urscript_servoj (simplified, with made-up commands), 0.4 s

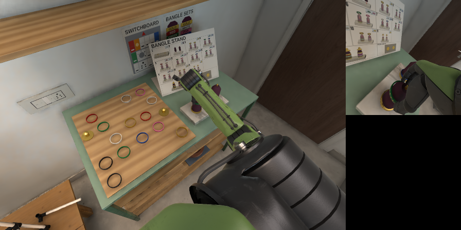R joints 13 37 96 -100 74, 473 -476 115, 0 -1 -100, 17 -98 1, 54, tips 15 11 124, 21 80 126, 4 80 126, -12 75 122. Torso joints 740. Base. Head -37 53. Camera 109 -44 707, 48 -36 -80, -60 -80 0
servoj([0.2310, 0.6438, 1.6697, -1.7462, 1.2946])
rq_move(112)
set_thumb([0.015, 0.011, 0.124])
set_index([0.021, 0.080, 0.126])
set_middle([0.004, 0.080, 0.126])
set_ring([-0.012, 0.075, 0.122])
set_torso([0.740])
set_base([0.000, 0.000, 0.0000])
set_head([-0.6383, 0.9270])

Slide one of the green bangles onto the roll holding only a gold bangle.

servoj([0.1785, 0.6256, 1.6240, -1.6083, 1.2532])
rq_move(152)
set_thumb([0.017, 0.019, 0.123])
set_index([0.021, 0.075, 0.125])
set_middle([0.004, 0.077, 0.125])
set_base([0.000, 0.000, -0.0005])
